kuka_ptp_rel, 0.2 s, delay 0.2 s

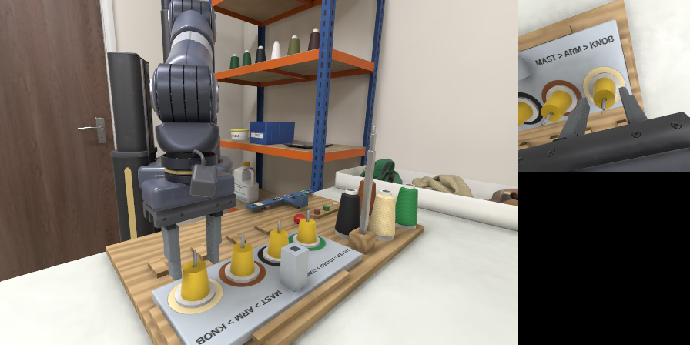R joints 86 65 50 1 65 -30, 106 -607 88, 1 1 -100, -83 -56 -1, 47. Torso joints 546. Base. Camera 150 -935 284, 13 97 -21, 99 -13 2

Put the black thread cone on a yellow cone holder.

PTP_REL {A1 -3.85, A2 -5.05, A3 3.41, A4 -0.39, A5 1.84, A6 3.49}
GRIP(57.6)
